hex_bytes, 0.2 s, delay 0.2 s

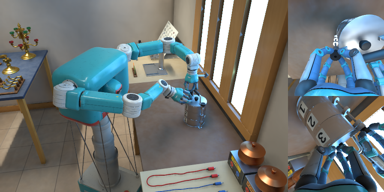R 251 804 1201, 83 53 16, 52 -85 12, 6, tips 0 -10 123, 10 0 123, 0 10 123, -10 0 124. L 271 795 1291, 1 100 0, 71 -1 -71, 20, tips 0 15 123, 17 0 123, 0 -19 123, -17 0 123. Base. Camera 1761, -1 54 84, 100 3 0

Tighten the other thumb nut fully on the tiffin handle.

800800800800800800D5B8008008008008008008008008008008008008008008007FF8017C4C0C80083B80283B8008018007DB8027CB800802800800800
